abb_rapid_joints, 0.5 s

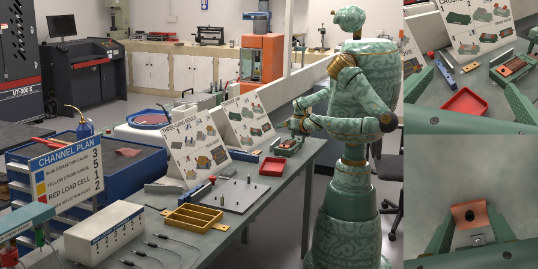R joints 38 36 -73 100 72 -94 -1, 352 -169 818, 1 0 -100, -100 0 -1, 50. L joints -51 16 25 138 101 -47 108, 262 265 1014, 78 -51 -35, -61 -75 -27, 110. Torso joints 436. Base. Camera -482 2400 1669, 47 -83 -29, -87 -49 -1
T_ROB_R: MoveAbsJ [37.7,36.4,-73.2,99.8,72.2,-94.3,-0.6], vmax, fine, tool0;
T_ROB_R: g_MoveTo 49.8;
T_ROB_L: MoveAbsJ [-51.2,15.6,24.9,138.1,101.3,-47.5,108.1], vmax, fine, tool0;
T_ROB_L: g_MoveTo 110.0;
Set_torso [435.7];
Set_base [0.0,0.0,0.0];

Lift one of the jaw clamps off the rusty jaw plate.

T_ROB_R: MoveAbsJ [37.8,36.4,-73.2,99.9,72.4,-94.5,-0.6], vmax, fine, tool0;
T_ROB_R: g_MoveTo 65.8;
Set_base [0.1,0.0,0.0];
